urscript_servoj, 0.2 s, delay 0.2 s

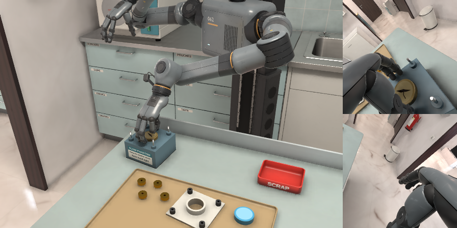R joints 38 71 -5 139 70 -103 58, 478 -225 1188, 1 0 -100, 100 0 1, 96, tips 17 -13 122, 29 106 123, 6 107 125, -18 107 121. L joints 80 59 -94 114 46 -72 105, 605 129 950, -1 0 -100, -94 -34 1, 69, tips 17 -4 124, 27 -90 125, 6 -90 124, -13 -40 67. Torso joints 672. Base. Camera 1141 962 1570, -53 -70 -49, -78 62 -3
servoj([0.6592, 1.2390, -0.0904, 2.4300, 1.2272, -1.8008, 1.0151]) # right
rq_move(0) # right
set_thumb([0.017, -0.013, 0.122]) # right
set_index([0.029, 0.106, 0.123]) # right
set_middle([0.006, 0.107, 0.125]) # right
set_ring([-0.018, 0.107, 0.121]) # right
servoj([1.4038, 1.0376, -1.6352, 1.9851, 0.8067, -1.2645, 1.8280]) # left
rq_move(71) # left
set_thumb([0.017, -0.004, 0.124]) # left
set_index([0.027, -0.090, 0.125]) # left
set_middle([0.006, -0.090, 0.124]) # left
set_ring([-0.013, -0.040, 0.067]) # left
set_torso([0.672])
set_base([0.000, 0.000, 0.0000])

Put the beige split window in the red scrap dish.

servoj([0.6570, 1.2383, -0.0931, 2.4303, 1.2249, -1.7985, 1.0151]) # right
servoj([1.3938, 1.0291, -1.6406, 1.9772, 0.7928, -1.2582, 1.8348]) # left
rq_move(140) # left
set_thumb([0.017, -0.018, 0.124]) # left
set_index([0.026, -0.076, 0.125]) # left
set_middle([0.006, -0.077, 0.124]) # left
set_ring([-0.013, -0.039, 0.067]) # left
set_base([0.000, 0.000, -0.0003])
